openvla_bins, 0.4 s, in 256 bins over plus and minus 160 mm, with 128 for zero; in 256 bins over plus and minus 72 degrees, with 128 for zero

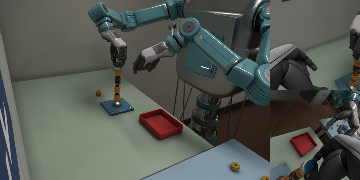R -74 -115 921, -6 90 43, 74 32 -58, 12, tips 15 28 124, 16 66 125, 6 44 64. L 31 -76 813, -31 58 75, 86 -17 49, 30, tips 15 -16 124, 15 -78 126, 6 -43 74. Base. Camera 514, 6 -90 -43

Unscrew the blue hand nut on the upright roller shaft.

128 128 128 127 126 127 0 128 128 128 128 128 128 128 128 128 128 128 128 128 128 128 79 128 128 128 128 128 128 128 128 128 128 128 128
